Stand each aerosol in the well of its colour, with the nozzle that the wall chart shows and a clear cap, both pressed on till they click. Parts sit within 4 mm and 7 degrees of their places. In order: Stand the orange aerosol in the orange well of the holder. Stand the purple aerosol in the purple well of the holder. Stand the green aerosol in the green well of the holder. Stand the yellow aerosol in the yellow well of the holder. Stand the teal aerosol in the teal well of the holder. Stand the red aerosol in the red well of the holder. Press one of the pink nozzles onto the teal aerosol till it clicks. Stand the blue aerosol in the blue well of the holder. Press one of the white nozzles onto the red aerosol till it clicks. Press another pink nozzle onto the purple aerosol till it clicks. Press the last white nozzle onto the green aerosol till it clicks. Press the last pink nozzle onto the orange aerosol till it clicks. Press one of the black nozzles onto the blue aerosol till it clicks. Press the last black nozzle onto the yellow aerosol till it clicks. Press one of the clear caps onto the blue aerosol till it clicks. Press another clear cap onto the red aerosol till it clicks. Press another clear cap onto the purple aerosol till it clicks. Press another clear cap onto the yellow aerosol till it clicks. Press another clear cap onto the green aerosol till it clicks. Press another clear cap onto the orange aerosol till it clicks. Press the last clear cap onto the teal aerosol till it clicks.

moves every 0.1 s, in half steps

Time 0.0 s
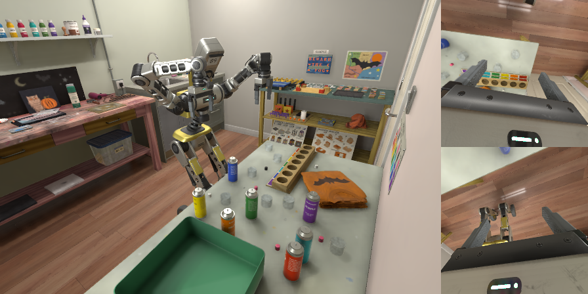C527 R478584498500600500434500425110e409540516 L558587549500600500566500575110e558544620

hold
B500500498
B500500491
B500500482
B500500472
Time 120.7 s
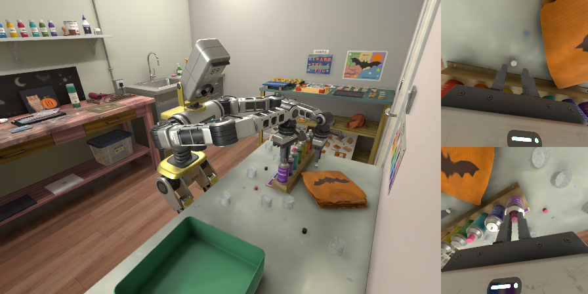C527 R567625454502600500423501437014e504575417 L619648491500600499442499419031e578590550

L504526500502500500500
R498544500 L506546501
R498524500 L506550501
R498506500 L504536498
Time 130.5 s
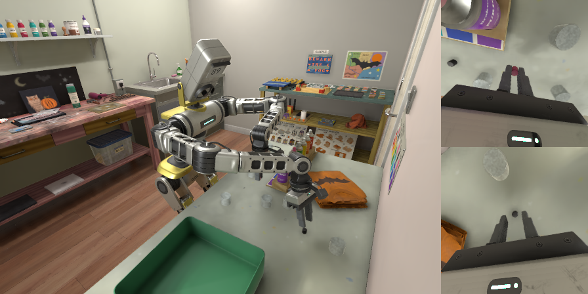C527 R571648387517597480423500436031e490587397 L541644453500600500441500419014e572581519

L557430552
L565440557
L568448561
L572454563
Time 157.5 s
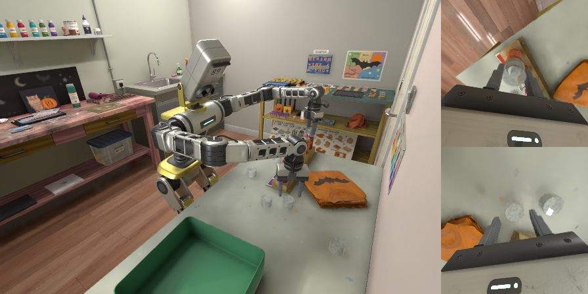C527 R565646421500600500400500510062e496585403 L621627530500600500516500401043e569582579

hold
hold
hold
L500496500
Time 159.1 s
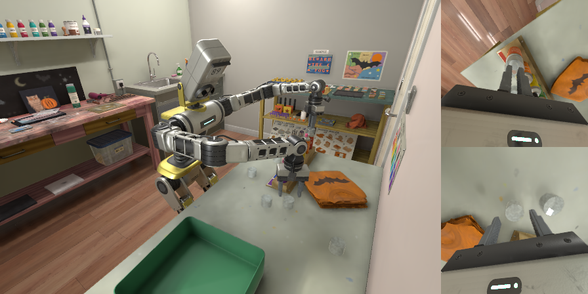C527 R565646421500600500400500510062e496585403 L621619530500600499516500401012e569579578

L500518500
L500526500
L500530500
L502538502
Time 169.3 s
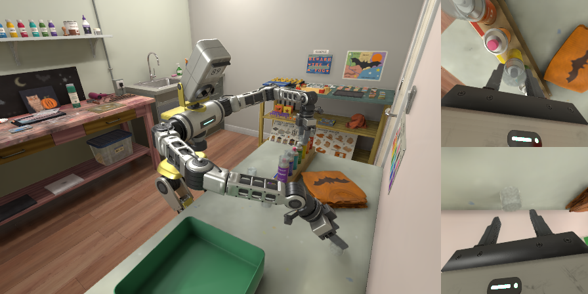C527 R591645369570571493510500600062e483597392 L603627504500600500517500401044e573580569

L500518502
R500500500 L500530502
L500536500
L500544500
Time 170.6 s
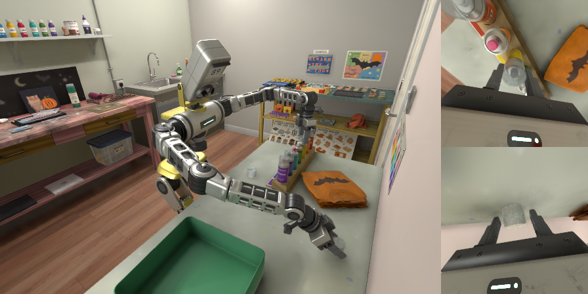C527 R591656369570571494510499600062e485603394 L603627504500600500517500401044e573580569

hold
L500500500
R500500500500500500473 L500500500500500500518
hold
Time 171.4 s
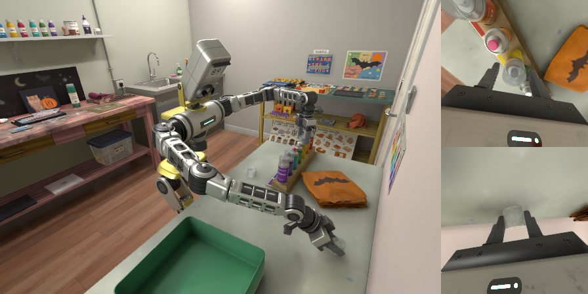C527 R591656369570571494510499600040e485604394 L603627505500600500517500401062e573580570

R501478514500498500500 L498458500
R502460540500492500500 L485452505
R503448571500486500500 L469458509
R503446591500484500500 L440468518
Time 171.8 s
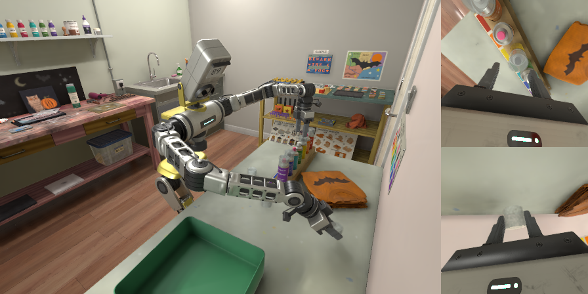C527 R592648377571571497504500600040e483598392 L600618505500600500517500401062e572576571

R503452597500482500500 L413480524
R504456601500482500500 L401488528
R504460601500482500500 L397490528
R504462603500480500500e511470507 L397492530
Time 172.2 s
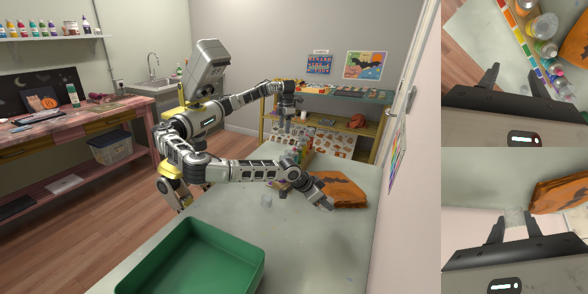C527 R593637402571570508489500599040e482592391 L577614512501600500517500401062e568576580

R504464603500480500500e517468512 L399494530
R504466605502480500500 L403494527e481492530
R504468605502482500500 L411494523
R504466603500482500500 L432496517500498502500
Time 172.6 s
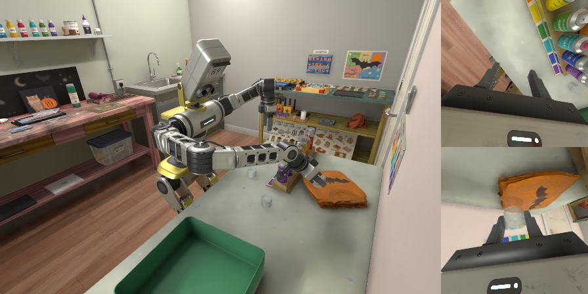C527 R593629424569570518475500597040e486585394 L557613517501600500517500401062e564575586

R504472605500480502500 L457500512
R504470605500480500500 L479500506
R504472605500480500500
R504474605500480500500
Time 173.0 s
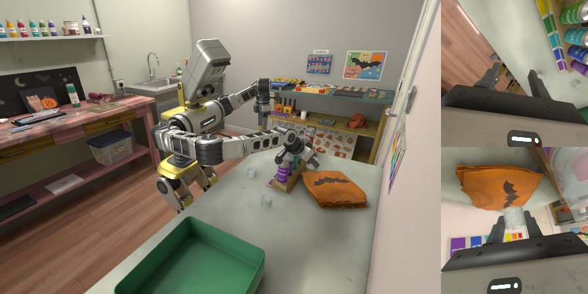C527 R594623447565571528461500592040e492582400 L553613518500600500517500402062e563575588

R504474605500480500500
R502474607500480500500
R502476607502482500500
R504480607502482498500
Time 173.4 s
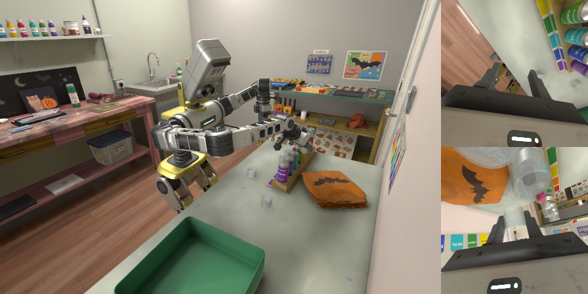C527 R594618470560571537448499586040e500579409 L553613518500600500517500402062e563575588

R504484605500480498500
R502488601500480500500
R501498591500484500500
R500520560500490500500
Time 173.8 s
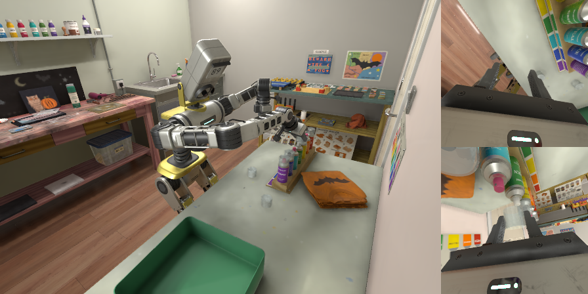C527 R595617491555571544437500578040e508579421 L553613518500600500517500402062e563575588

R501538526
R501546506
R500544500
R498530500
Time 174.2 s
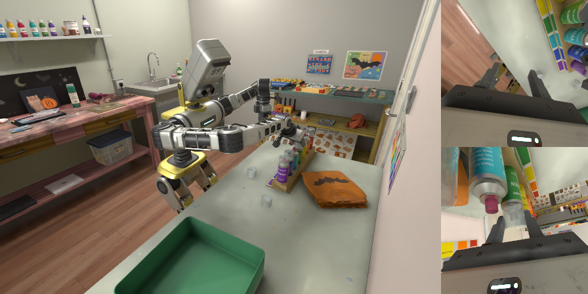C527 R595626493555571545437500577042e509584422 L553613518500600500517500402062e563575588

R500514498
R500506498500500500504
hold
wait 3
R502516500
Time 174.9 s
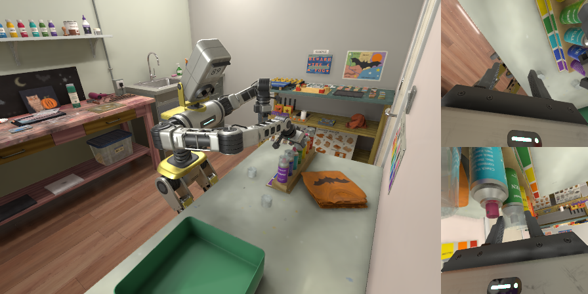C527 R595626493555570545437500577043e509585422 L553613518500600500517500402062e563575588

R504526502
R504532502
R506540505
hold
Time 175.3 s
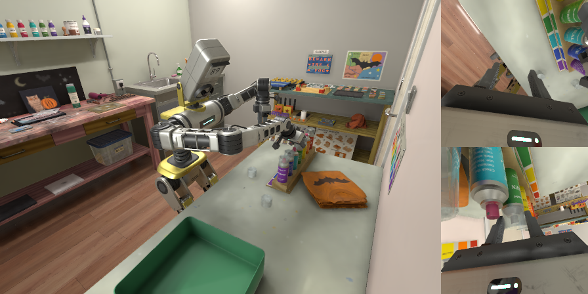C527 R595627493556570545437500578043e509585422 L552612518501600500517500402062e563575588

hold
hold
R502522502
R500504500498498504519
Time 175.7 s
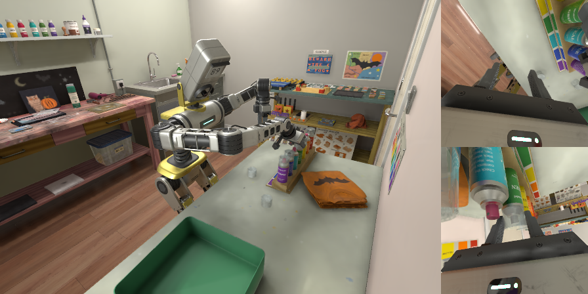C527 R595627493555570545437500577046e509585422 L553613518500600500517500402062e563575588

R500500500
hold
hold
R500496500
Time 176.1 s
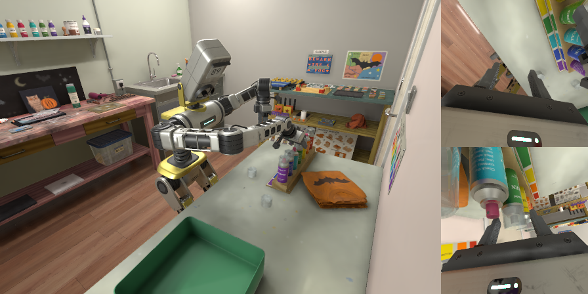C527 R595627493554571545436500577062e509585422 L553613518500600500517500402062e563575588

R500480498
R496460496
R489448485498500502500 L498500496
R479444472495500506500 L495502487
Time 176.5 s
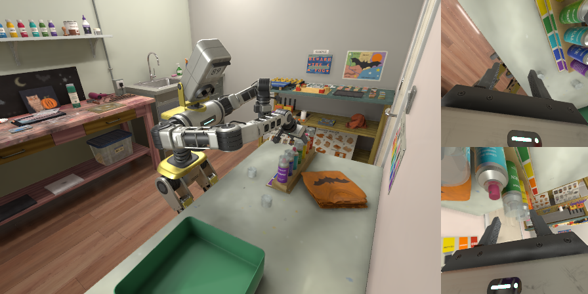C527 R593618491554572544436500577062e508581421 L553613518500600500517500402062e563575587

R463454450493500509500 L484518462
R449468431491500511500 L472536437
R442486418489500513500 L467550422500502500500
R438498416488500515500e453476445 L466554420
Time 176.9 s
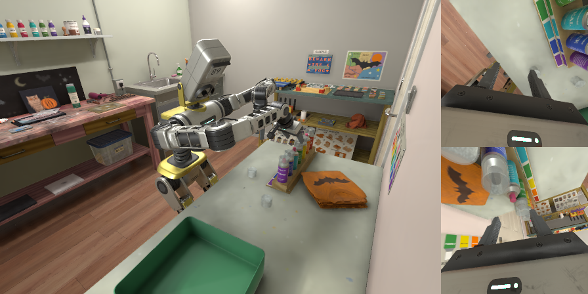C527 R582612475547579539436500577062e501575411 L547621504500600500516500401062e569572575

R438508417488500515500 L467556422
R438514416488500515500 L467558422
R438522416488500517500 L467562424
R438526417488500517500 L469562427e508508398
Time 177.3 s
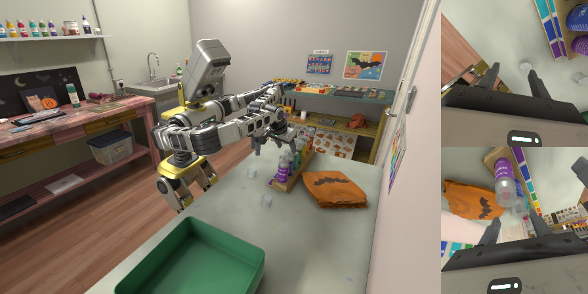C527 R570614459539586533437500577062e490573400 L541632489500600500516500401062e575573553

R440532420488500515500 L470560433
R440536420489500513500 L475554443
R441542422488500515500 L485540464
R445548424488500515500 L495524485
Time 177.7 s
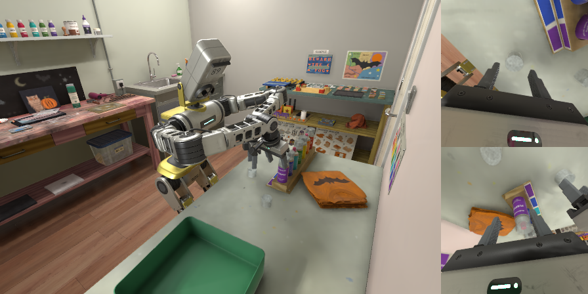C527 R557622442530592525437500577062e479575391 L535643478500600500517500401062e575576536

R447556428489500513500 L500514498
R450562433489500511500 L500510500
R461566448491500509500
R471568463495500508500e479520488
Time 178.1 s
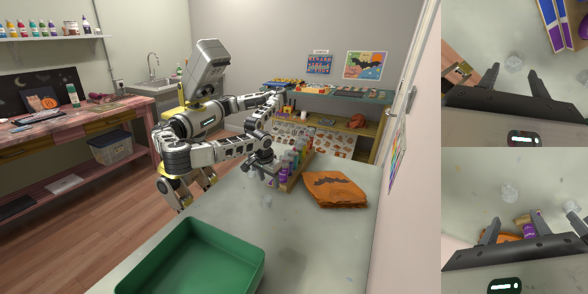C527 R546637427522596517437500577062e470580386 L535646477500600500517500401062e576577536

R484556478497500506500
R493542491
R498526498
R500514500
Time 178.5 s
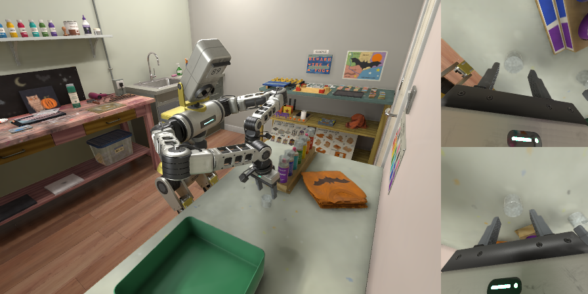C527 R544645425520597517437499577062e469583385 L535646477500600500517500401062e576577536

hold
hold
hold
L504526502502502500500
L506550505
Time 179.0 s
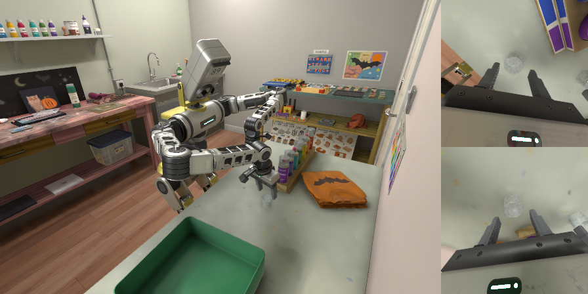C527 R545645425520597517437500577062e469583385 L536648477500600500516500401062e576578536

L504554504500500502500
L500540502
L500522500
hold
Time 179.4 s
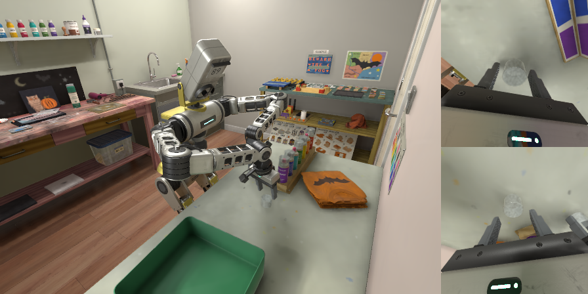C527 R545645425520597517437500577062e469583385 L536657478499600500516500401062e576583535

hold
L500500500500500500474
hold
hold
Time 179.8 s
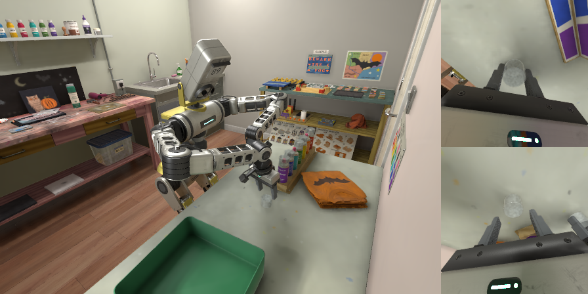C527 R545645425520597517437500577062e469583385 L536657478499600500516500401041e576584535

hold
L500496500
L500478500
L504456502
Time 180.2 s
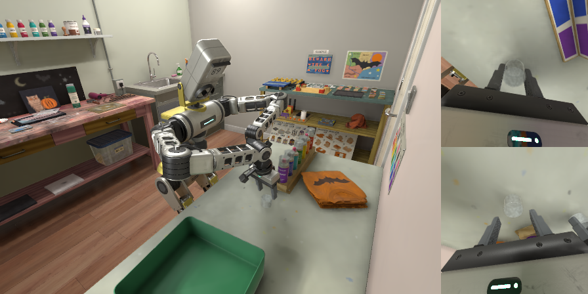C527 R545645425520597517437500577062e469583385 L536655478499600500516500401040e576583536

L517436510
L534424517
L552424525
L565430531e493470570
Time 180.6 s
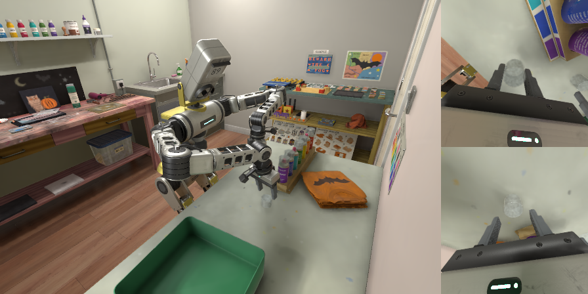C527 R545645425520597517437500577062e469583385 L541641481499600500516500401040e576576545

L573440535
L576446540
L580452542
L584456540
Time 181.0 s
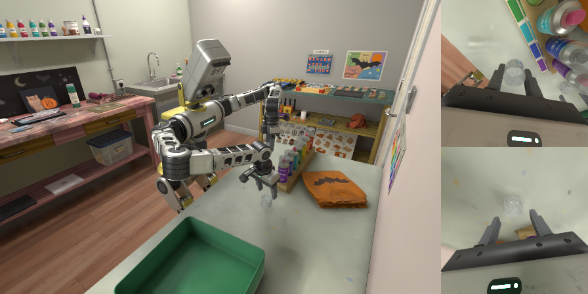C527 R545645425520597517437500577062e469583385 L560627490499600500516500401040e574573561

L584460540
L584462542
L586466545
L588470545
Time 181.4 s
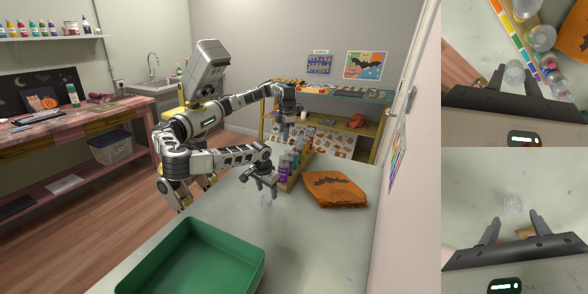C527 R545645425520597517437500577062e469583385 L578619499499600500516500401040e571574570

L590474543e492496521
L590478543
L590484545
L590494545
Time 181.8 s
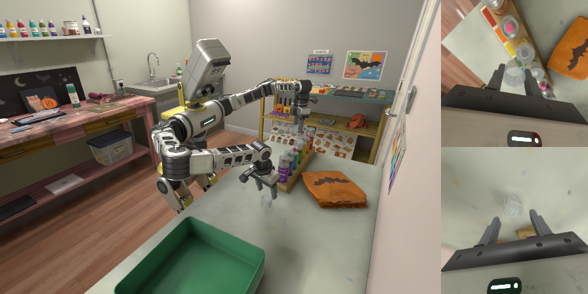C527 R545645425520597517437500577062e469583385 L598614509499600500516500401040e570574574

L580506540
L565518533
L540536520
L517552508
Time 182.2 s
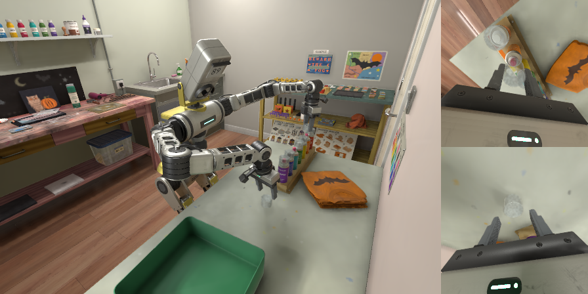C527 R545645425520597517437500577062e469583385 L611616516499600500516500401040e571577574

L504552502
L500544500
L500530500
L500516500
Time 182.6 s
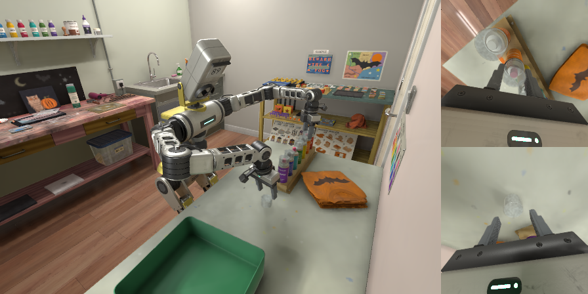C527 R545645425520597517437500577062e469583385 L612627517499600500516500401042e571580575

hold
hold
hold
L500518500
L500530500
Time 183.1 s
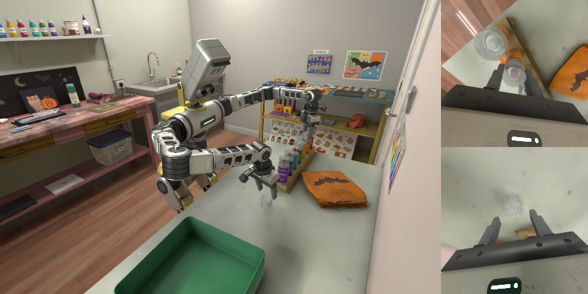C527 R544645425520597517437500577062e469583385 L612628517499600500516500401042e571580575

L502538500500500500504
L502546498
L502548500
hold
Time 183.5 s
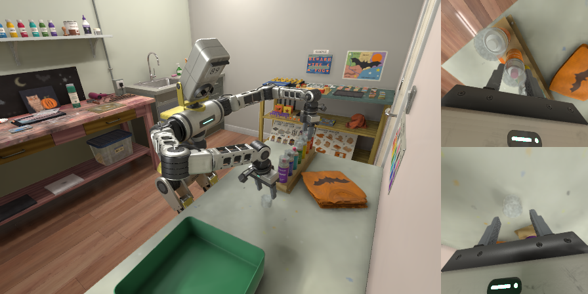C527 R544645425520596517437500577062e469583385 L612628517500600500516500401043e571581575

hold
R504502498
hold
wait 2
R506528499
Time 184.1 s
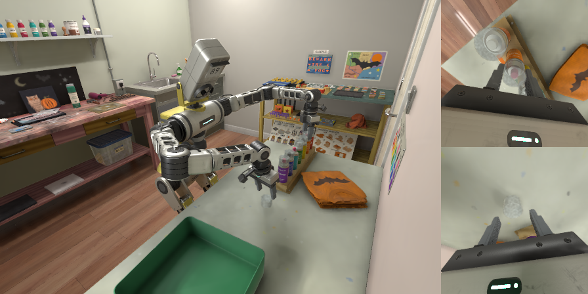C527 R544645425520596517437500577062e469583385 L612628517500600500516500401043e571581575

R504554496498498500500 L502544500
R504558496 L502526498
R504544498 L502508498
R502524500 L502504498
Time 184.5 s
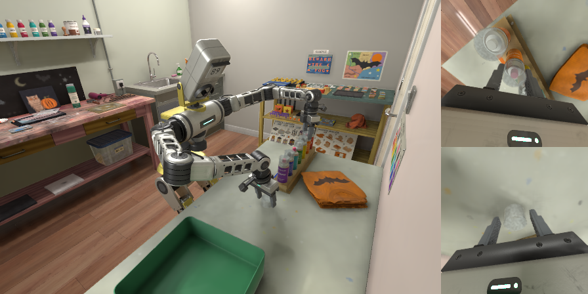C527 R544655424520597516436501577062e470588384 L612628517500600500516500401043e571581575

hold
hold
R502500500500500500473 L500504498500500500519
Le498490500
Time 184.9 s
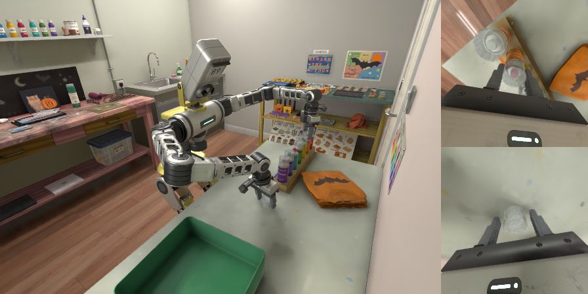C527 R544657424520597516436501577060e470589384 L612628517499600500516501401051e571581575

L500502500
L500498500
R500498500 L500496500
R500480500 L500484500
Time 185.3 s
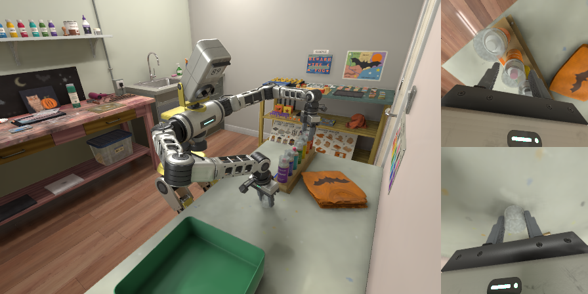C527 R545656424520597516436501577040e470589385 L612628517499600500516500401062e571579575

R500454500 L498466500
R504426504 L488448503
R507406511e507452509 L477438506
R516400522 L477448508
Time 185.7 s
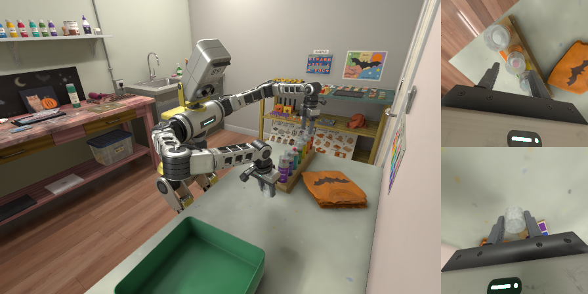C527 R545644425520597516436501577040e470582385 L610619517499600500516500401062e570576576

R523404532 L481466506
R532412543 L490486503
R539420552
R546432563
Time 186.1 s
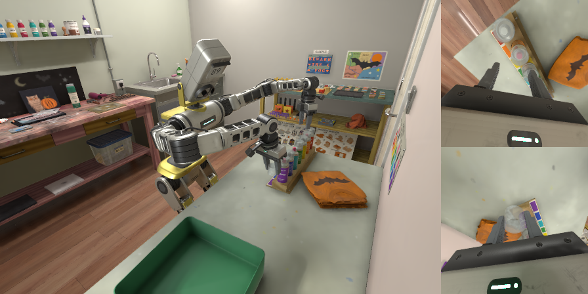C527 R552622434520597516436501577040e477572391 L607613518499600500516500401062e569575577

R551446569
R557458576
R560470580e566476569
R562480583 L500500500
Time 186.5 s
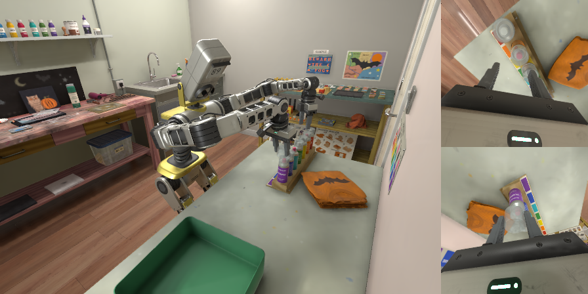C527 R564612450520597516436500577040e492566404 L607613518499600500516500401062e569575577

R562492584
R562502584
R562512583
R559522578
